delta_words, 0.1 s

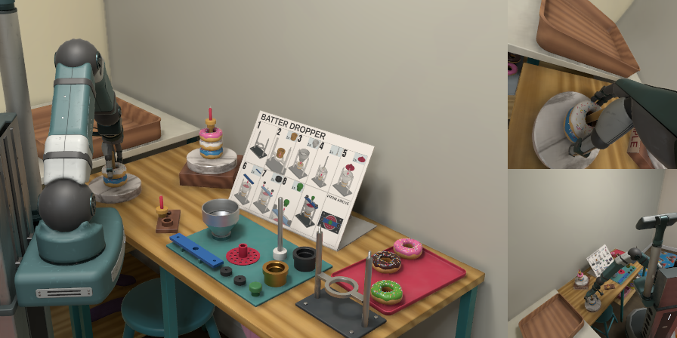R -424 895 1953, -1 100 -8, -1 8 100, 86, tips 15 -4 124, 22 98 125, 4 97 125. Base. Camera 971, 0 42 91, 100 1 0

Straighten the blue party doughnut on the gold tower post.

R right 1 down 1 near 1 tipaway 2 cw 8 tipleft 5 close 1t500501500i500500500m500500500 B500500500
